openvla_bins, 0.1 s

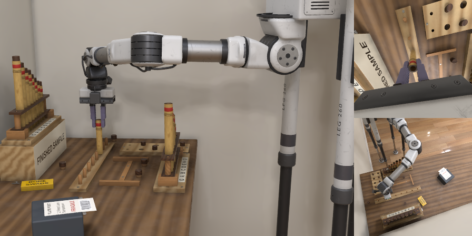R -263 18 1743, 1 97 25, 100 1 -7, 19. Base. Camera 1308, -1 -97 -24

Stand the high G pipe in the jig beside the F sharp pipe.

128 119 126 128 128 128 38 128 128 128
